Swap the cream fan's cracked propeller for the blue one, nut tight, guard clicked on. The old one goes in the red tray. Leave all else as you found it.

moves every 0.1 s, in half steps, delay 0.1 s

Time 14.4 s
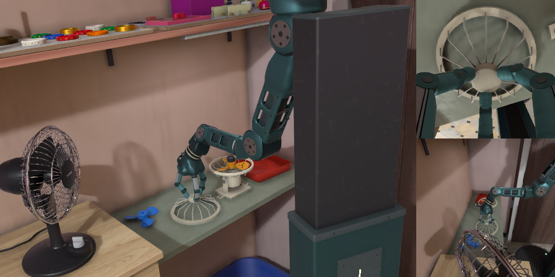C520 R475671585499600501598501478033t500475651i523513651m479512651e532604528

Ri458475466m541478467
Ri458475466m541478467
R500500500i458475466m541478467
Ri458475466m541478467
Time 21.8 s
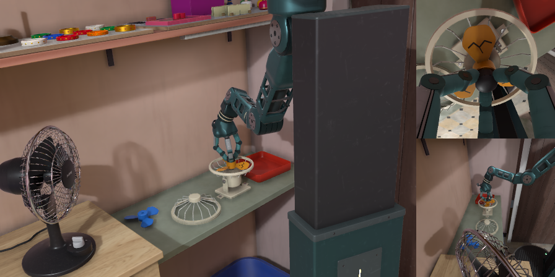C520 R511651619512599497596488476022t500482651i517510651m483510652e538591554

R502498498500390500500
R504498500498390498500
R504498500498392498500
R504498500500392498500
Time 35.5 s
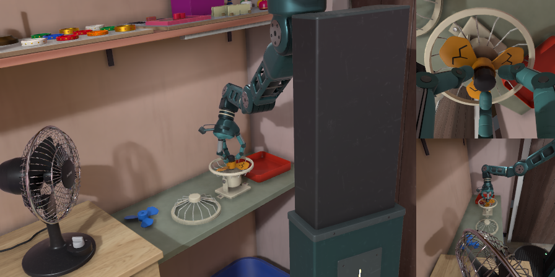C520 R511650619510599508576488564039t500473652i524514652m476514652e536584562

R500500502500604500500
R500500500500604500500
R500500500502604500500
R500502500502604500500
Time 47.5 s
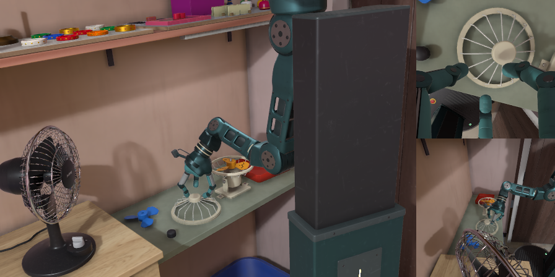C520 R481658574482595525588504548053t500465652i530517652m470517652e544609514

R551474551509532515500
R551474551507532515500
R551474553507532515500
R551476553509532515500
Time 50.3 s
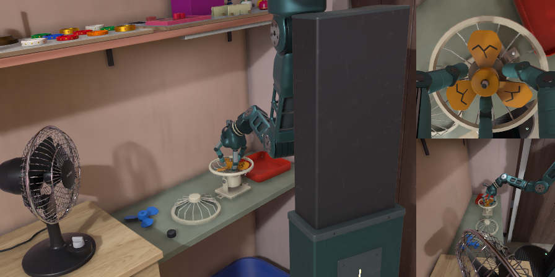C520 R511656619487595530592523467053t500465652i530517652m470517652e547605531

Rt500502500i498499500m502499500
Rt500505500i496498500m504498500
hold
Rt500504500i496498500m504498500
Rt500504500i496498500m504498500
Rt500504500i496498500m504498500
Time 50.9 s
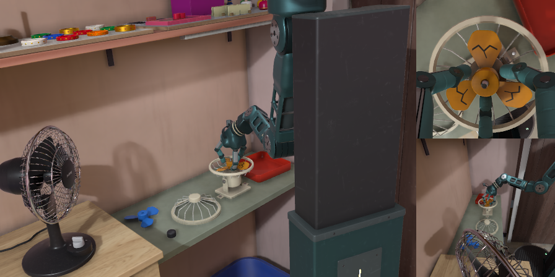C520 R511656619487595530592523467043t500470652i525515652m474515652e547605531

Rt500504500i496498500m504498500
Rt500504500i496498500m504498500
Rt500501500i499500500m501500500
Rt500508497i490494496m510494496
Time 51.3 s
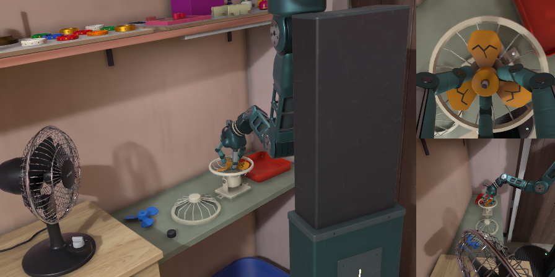C520 R511656619487595530592523467036t500474653i523513653m477513653e547605531

Rt500516493i480488489m520489489
Rt500521490i473485484m527485484
R500498500
R500488500m525486486
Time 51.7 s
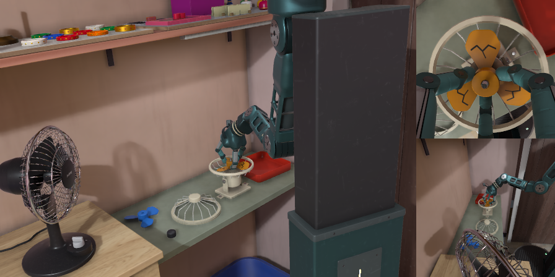C520 R511656619487595530592523467032t500476652i521512652m479512651e547605531

R500476500
R500464500
R502458502500502500500
R513446515500510500500
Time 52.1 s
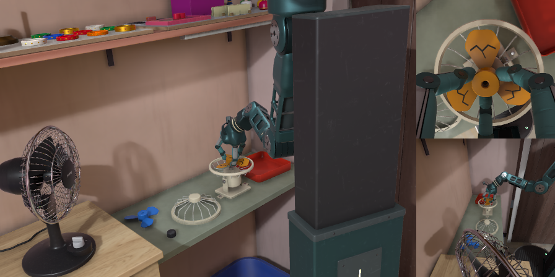C520 R511650619487595530592523467032t500476651i521512652m479512651e547605531

R525440535498520500500
R542460560498528500500
R559488580498534500500
R566506589498538500500
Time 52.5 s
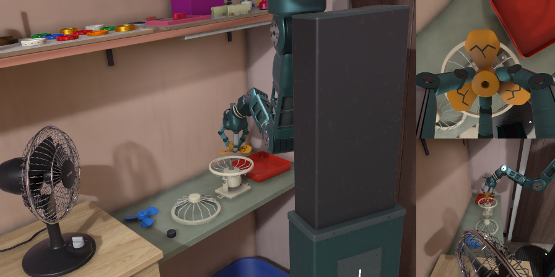C520 R518641628492595530585522452032t500476651i521512652m479512651e548601540

R566514589498538500500
R564520587498538500500
R562524584498538498500
R555530576500534498500
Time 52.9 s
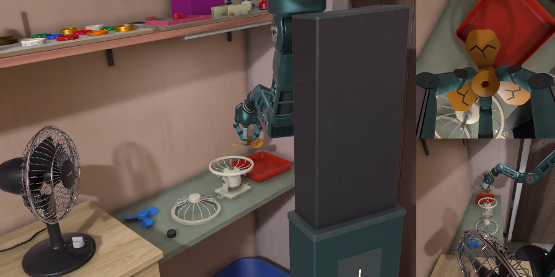C520 R533644648501596529567521429032t500476651i521512652m479512651e549592554

R548536565500530500500
R536538548500524500500
R521536530500518498500
R509528513500512498500
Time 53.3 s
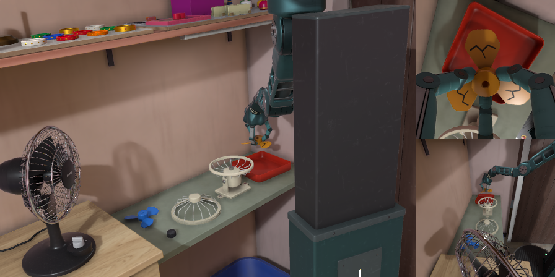C520 R543652660507596527552520417032t500476651i521512652m479512651e550579568

R502512502
hold
hold
hold
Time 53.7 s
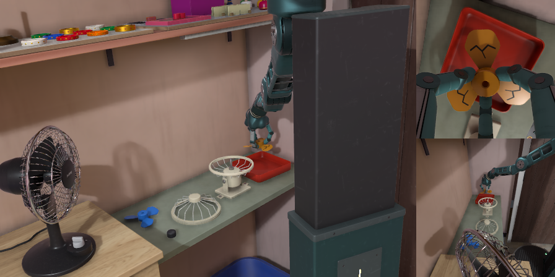C520 R543654661508596527548520415032t500476651i521512652m479512651e550577570

R500506500e500506500
R500516500e500516500
R500530500e500532500
R500544500e500536504
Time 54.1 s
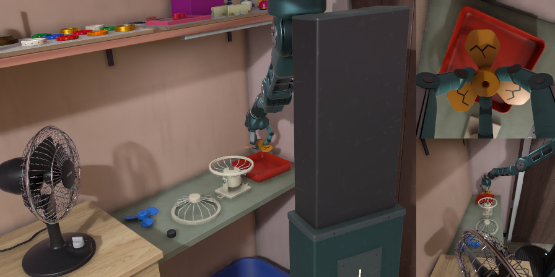C520 R543657661508596527549520415032t500476651i521512652m479512651e550580570

R500554500e501524514
R500550502e500520516
R500542502e500534504
R500540500e500542500
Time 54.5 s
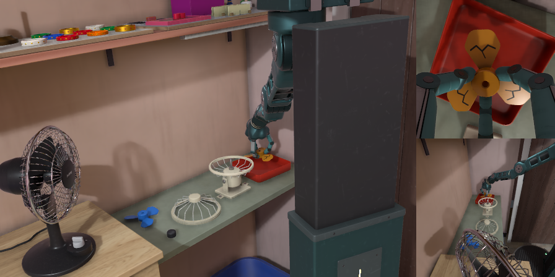C520 R543668661508596527549519415032t500476651i521512652m479512651e550587572

R500540500e500538502
R500538500e500544498
R500538500e500544498
R500538500e500546496
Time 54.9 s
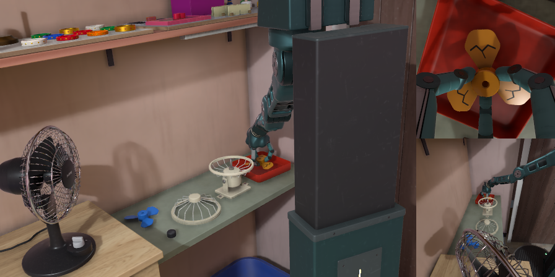C520 R543677661508596527548520415032t500476651i521512652m479512651e550596571

R500526502e502562484
R500512500
hold
hold
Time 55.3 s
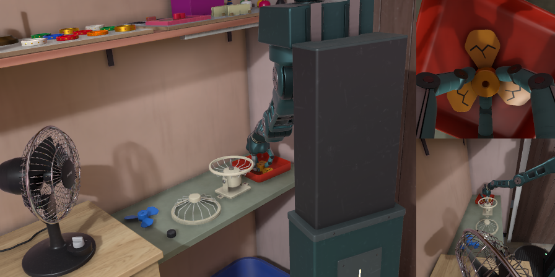C520 R543681661508596527549520415032t500476651i521512652m479512651e550604570

hold
hold
Rt500511495i486492493m514492493
R500500500500498500500t500501500i498499500m502499500
Rt500499500i501500500m499500500
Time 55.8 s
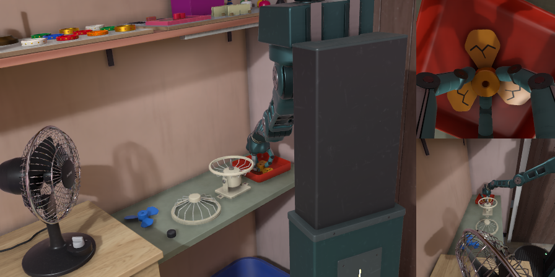C520 R543681661508596527549520415033t500476652i521512652m478513652e550604570

R500500500500498500500t500499500i501501500m499501500
Rt500498499i501501499m499501499
R500498500t500498500i502501500m498501500
R500484500t500492500i507504500m494504500
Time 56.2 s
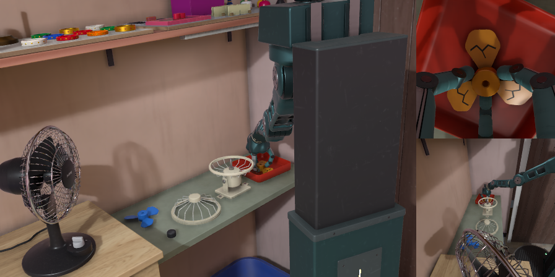C520 R543681661508596527550520416038t500473651i523513652m476514652e550604570

R500464500
R498436498504492500500
R495416491506480499500
R485404485508472497500
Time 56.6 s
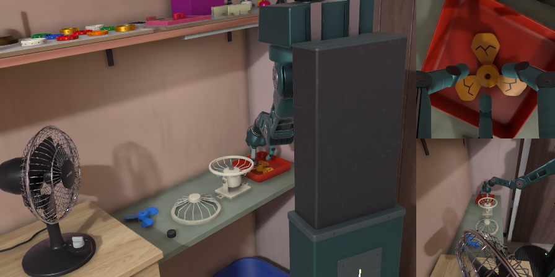C520 R543668660506595530556521420052t500466652i529517652m471517652e551611563

R474402477508466497500t500500501
R461410466508464497500
R448422455510464497500
R435438446510464497500
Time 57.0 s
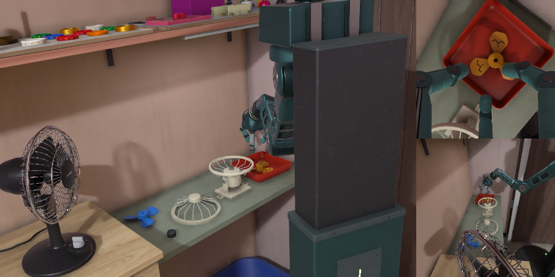C520 R535649653500592538575525438052t500466653i530517652m470517652e550617557

R428454439508462497500
R422468434508462497500
R418480432510464497500
R416492432510464497500
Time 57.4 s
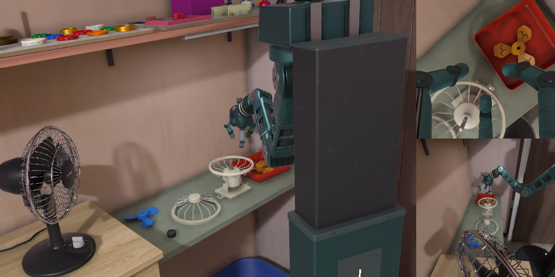C520 R518641639492589544589526463052t500466653i530517652m470517652e546623548

R418500432508464497500
R420504432508464497500
R420510432508464497500
R420514430508464497500
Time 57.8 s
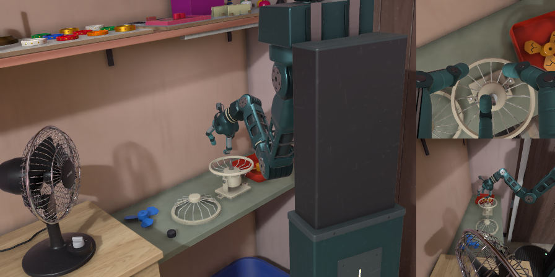C520 R500641624482586547596525491052t500466653i530517652m470517652e542628539

R420516432510464497500
R420520432510464497500
R422522432508464497500
R422522432508464499500
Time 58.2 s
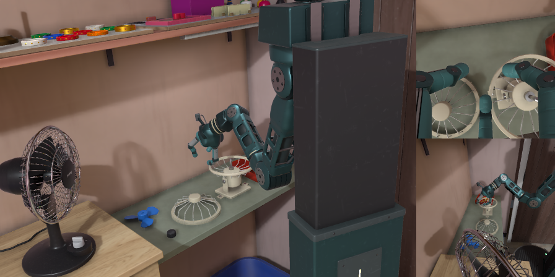C520 R482646609472583547596522519052t500466653i530517652m470517652e540631531

R424522434508464499500
R422526434508464497500
R422526434510464497500
R424528434510464497500
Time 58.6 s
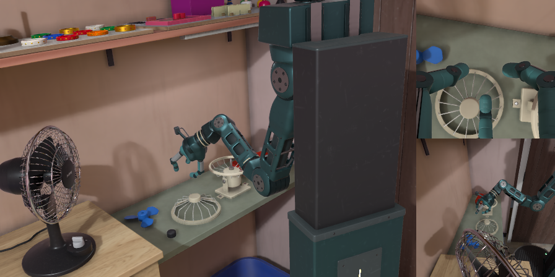C520 R465651594461581544587517545052t500466653i530517652m470517652e537632526

R424530434508464497500
R424532434508464497500
R426536437510464497500
R433542441510466497500
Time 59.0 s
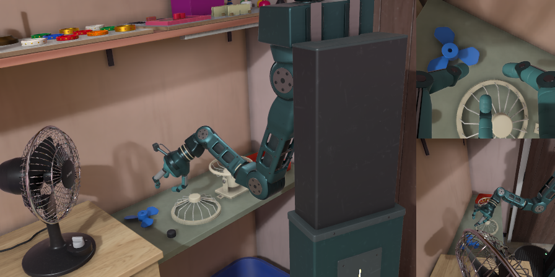C520 R448658580452579539572510568052t500466653i530517652m470517652e532632523

R441546448508468497500
R461542466504476498500
R480534482502484500500
R493520493502492500500
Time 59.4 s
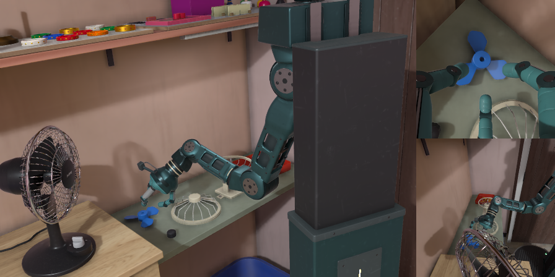C520 R438667572447578533559506581052t500466653i530517652m470517652e528631523

hold
hold
R489508507493500491500t500502500i498499501m501499501
R474520516488500481500t500506499i494497499m506497499
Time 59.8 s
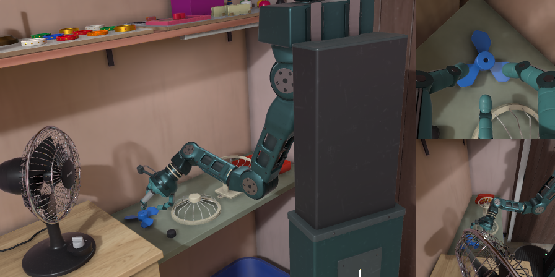C520 R437669572448580531558505581052t500466653i530517652m471517652e527630525

R463526525485500472500t500502499i499499500m501499500
R461532526481500470500
R468534521483500472500
R474534516484500474500t500499501
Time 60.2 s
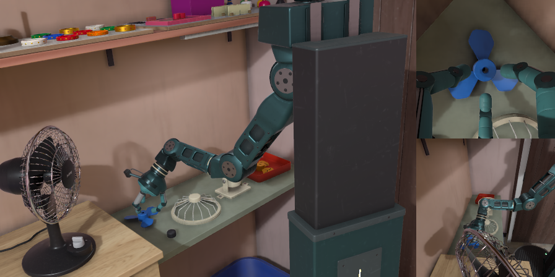C520 R430676577466592520559504581047t500468652i528516652m472516652e510618537

R485532509490500483500
R496530504
R502524498
hold
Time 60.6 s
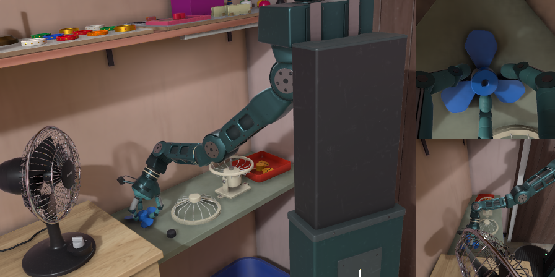C520 R428682578473595516559503581048t500468653i528516652m472516652e503608543

hold
Rm500500501
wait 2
R500504500
Rm499501501
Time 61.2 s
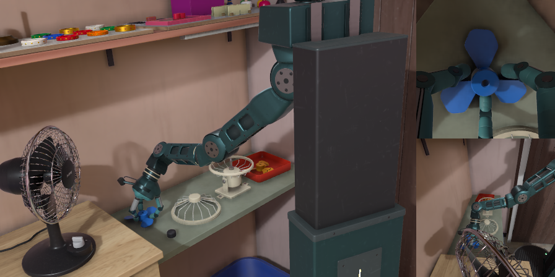C520 R428682578473595516559503581047t500468653i528516652m473516652e503608543

R500504500
Rm498501501
Rt500501500m499500501
Rt500506499i496498500m504498500
hold
Rt500505500m504498500
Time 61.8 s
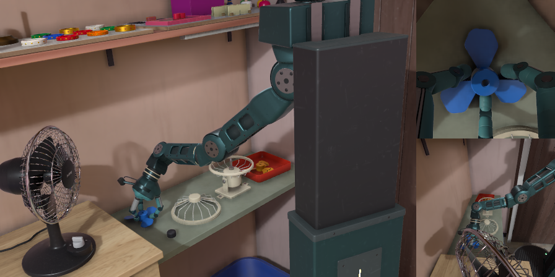C520 R428682578474595516559503581041t500472652i526515652m475514652e503608543

Rt500504500i496498500m504498500
Rt500504500i496498500
Rt500499500m499500500
Rt500505498i494497498m506497498
Rt500514494i484491492m516491492
Rt500522490i476486486m525485486
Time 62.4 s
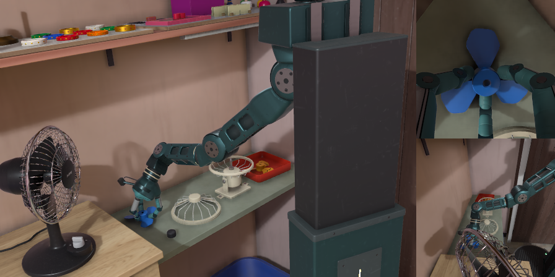C520 R428682578473595516559503581035t500475652i523513652m478513652e503608542

Rt500521490i475486485m525485485
R500498500t500521490i476486486m524486486
R500494500
R500494500
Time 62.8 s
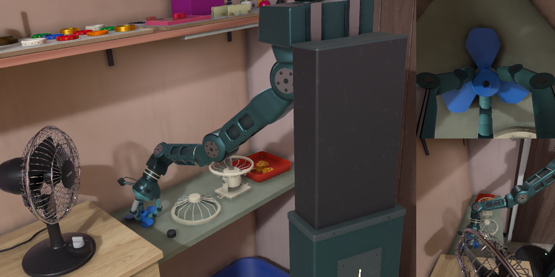C520 R428682577473595516559503581032t500476652i522512651m479512651e503609542

R500496500m524486486
hold
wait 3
R500498500
R498496502
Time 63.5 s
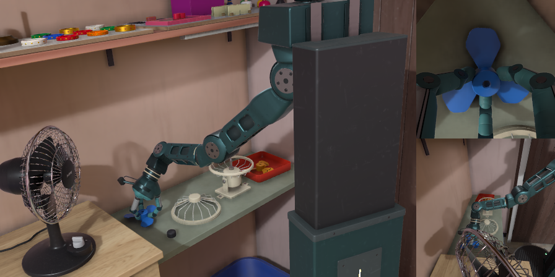C520 R428682577473595516559503581032t500476652i522512651m479512651e503609542

hold
hold
hold
hold
R502490500e500490500
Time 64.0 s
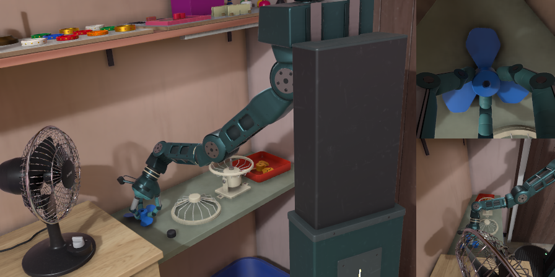C520 R428681578473595516559503581032t500476652i522512651m479512651e503608542

R502476500e500476500
R500462500e500462500
R500452498e500460498
R500446498e502460498
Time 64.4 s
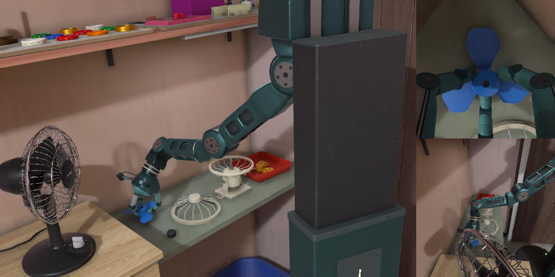C520 R428675578473595516559503581032t500476652i522512651m479512651e503602542

R500450500i477486487m523485486e502460498
R500458500i477486487m523485486e500458500
R500458500i477486487m523485486e500458500
R500456500i477486487m523485486e500458500
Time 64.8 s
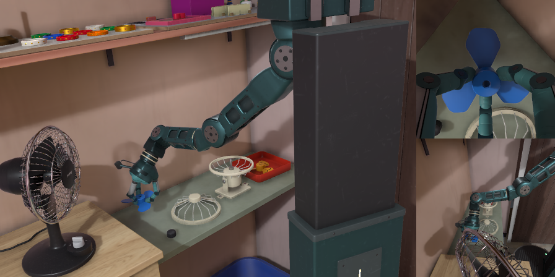C520 R428664578473595516559503581032t500476652i522512651m479512651e504593542

R502458500i477486487m523485486e500458500
R502460500i477486487m523485486e498456502
R500468500i477486487m523485486e496450504
R500482500i477486487m523485486e496464504
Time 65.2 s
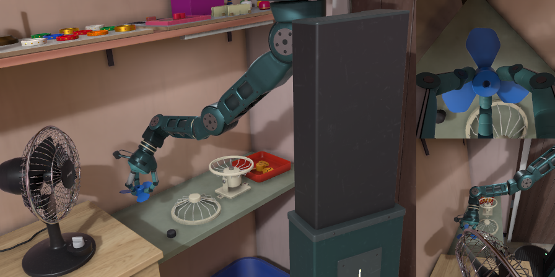C520 R428655578473595516559503581032t500476652i522512651m479512651e503583542

Ri477486487m523485486e498488502
R500500500i477485487m523485486
Ri477485487m523485486
Ri477485487m523484486
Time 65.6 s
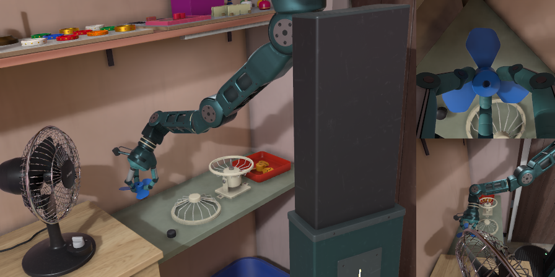C520 R428654578473595516559503581032t500476652i522512651m479512651e503581542

Ri477485487m523484486
R506494503500502500500i477485487m523484486
R515484508500504500500i477485487m523484486
R534478517500508500500i477485487m523484486
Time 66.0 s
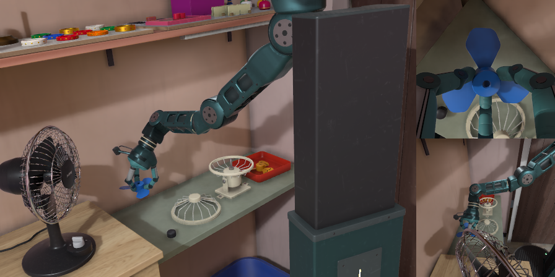C520 R430652578474595517560503580032t500476652i522512651m480512651e505583542

R560476528498514498500i477485487m523484486
R579478538498520498500i477485487m523484486
R588480543498522500500i477485487m523484486
R592482545498520500500i477485487m523484486
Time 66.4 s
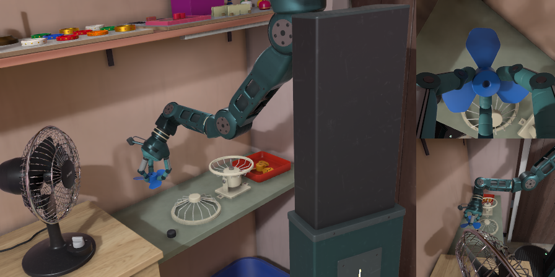C520 R445648586476595519570503571032t500476652i522512651m480512651e517592540

R592482547500520498500i477485487m523484486
R590484545500522498500i477485487m523484486
R590486545498522498500i478485487m523484486
R592486545498522498500i478485487m523484486
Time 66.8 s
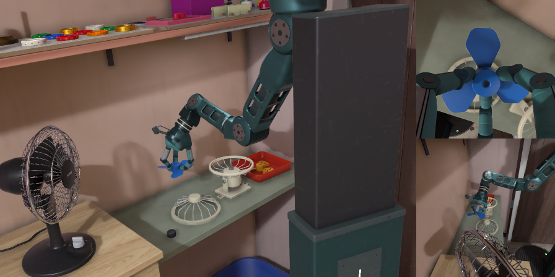C520 R466644596480596521581504559032t500476652i522512651m480512651e528597539

R592486547500522498500i478485487m523484486
R592488547500522498500i478485487m523484486
R590490545498520498500i478485488m523484486
R590492545498520498500i478485488m523484486
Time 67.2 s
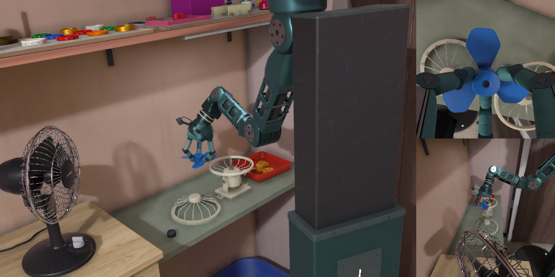C520 R486641606485596523589503545032t500476652i522512651m480512651e536599541

R592494547500522498500i478485488m522484486
R588500545500522498500i478485487m522484486
R584508542498520498500i478485487m522484486
R565516532498516498500i478485487m522484486
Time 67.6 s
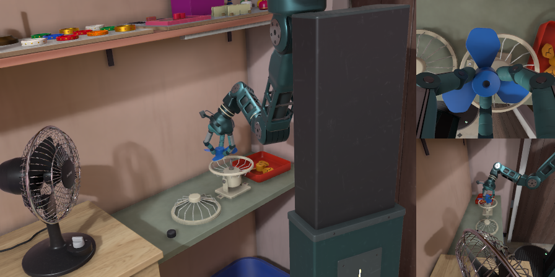C520 R506642616489596524595503530032t500476652i522513651m480512651e543598544

R538524520500510498500i478485487m522483486
R515524508i478485487m522483486
R504512500500502500500i478485487m522483486
R500502500i478485487m522483486
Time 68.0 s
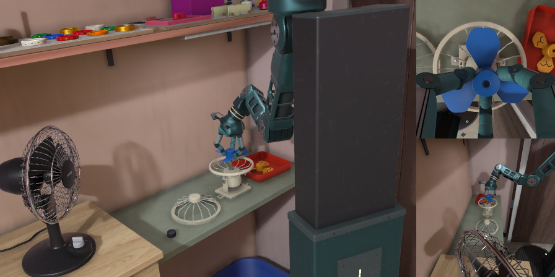C520 R511646619491597525597503526032t500476652i522513651m480512651e545598544

Ri478485488m522483486
Ri478485488m522483486
R500502500i478485488m522483486
R498506498i478484487m522483486
R498510498i478484487m522483486
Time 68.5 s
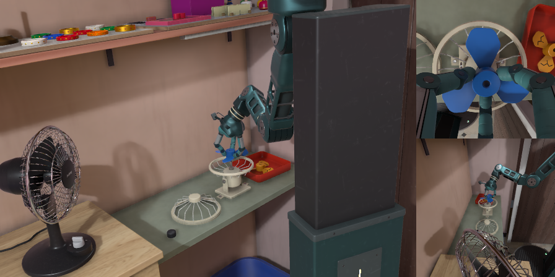C520 R511646619491596525597503525032t500476652i522513651m480512651e545598544

R500512500i478484488m522483486
R500512500i478484488m522483486
R500510500i478484488m522483486
R500510500i478484487m522483486
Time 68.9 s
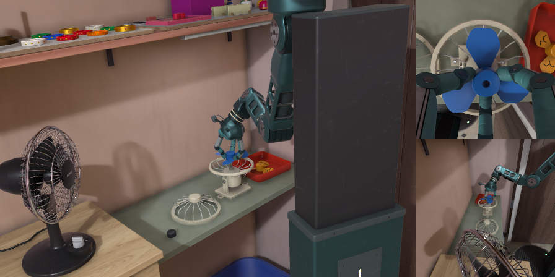C520 R511649619491596525597503525032t500476652i522513651m480512651e545598544

R500510500i478484487m522483486
R500510500i478484487m522483486
R500512500i478484487m522483486
R500512500i478484487m522483486
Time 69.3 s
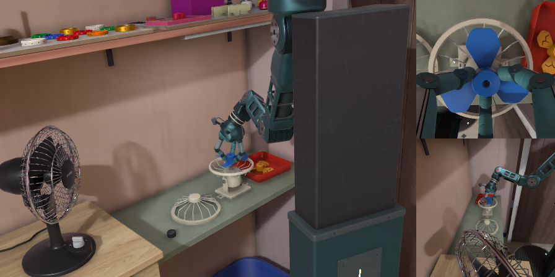C520 R511651619491596525597503525032t500476652i522513651m480512651e545598544

R500510500i478484487m522483486
R500510500i478484487m522483486
R500512500i478484487m522483486
R500512500i478484487m522483486
